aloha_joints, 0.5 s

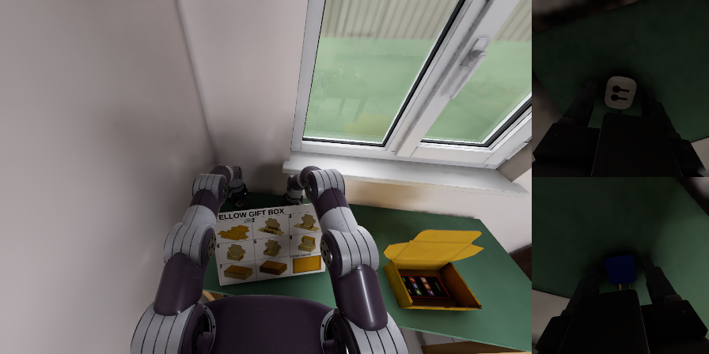R joints -9 59 8 74 2 37 -33, 559 -102 761, 4 3 -100, 64 -76 0, 66. L joints -3 69 4 56 2 48 -30, 613 157 762, 4 -3 -100, -52 -85 1, 68. Torso joints 639. Base. Camera 27 3 1519, 72 2 -69, 3 -100 0
[-0.045, 1.201, 0.078, 0.977, 0.042, 0.839, -0.528, 0.72, -0.162, 1.031, 0.140, 1.284, 0.042, 0.641, -0.572, 0.70, 0.639, 0.000, 0.000, 0.000]

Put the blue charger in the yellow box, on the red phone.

[-0.045, 1.217, 0.082, 0.969, 0.043, 0.824, -0.523, 0.66, -0.163, 1.047, 0.146, 1.277, 0.042, 0.624, -0.571, 0.64, 0.639, 0.000, 0.000, 0.000]
